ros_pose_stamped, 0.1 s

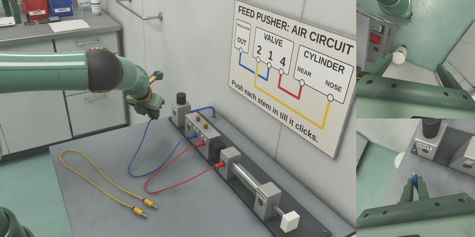R 612 -139 86, 46 24 -85, 41 -91 -3, 12. L 351 358 365, 0 0 -100, 0 100 0, 110. Base. Camera 62 -979 680, 53 67 -52, 79 -62 0
right_pose: {position: {x: 0.6121, y: -0.1390, z: 0.0858}, orientation: {x: -0.942, y: -0.199, z: -0.261, w: 0.074}}
right_gripper: {position: 0.0123}
left_pose: {position: {x: 0.3506, y: 0.3578, z: 0.3648}, orientation: {x: 0.000, y: 1.000, z: 0.000, w: 0.001}}
left_gripper: {position: 0.1100}
base: {forward: 0.0000, left: 0.0000, turn_left: 0.000}

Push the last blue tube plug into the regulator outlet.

right_pose: {position: {x: 0.6165, y: -0.1338, z: 0.0832}, orientation: {x: -0.958, y: -0.076, z: -0.270, w: 0.065}}
right_gripper: {position: 0.0003}
left_pose: {position: {x: 0.3510, y: 0.3580, z: 0.3646}, orientation: {x: 0.000, y: 1.000, z: 0.000, w: 0.001}}
base: {forward: 0.0001, left: 0.0000, turn_left: 0.000}
